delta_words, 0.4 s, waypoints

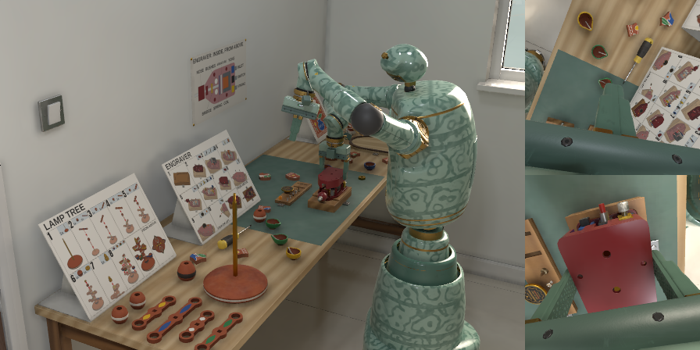R 278 976 2425, 0 100 -1, 89 0 -46, 84. L 102 703 2061, -23 96 -14, -95 -20 22, 0. Base. Camera 1079, 0 38 93, 100 -1 0

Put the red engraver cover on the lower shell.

R down 8 near 2 tipaway 0 close 7 L right 0 tipaway 0 open 1 B500500500
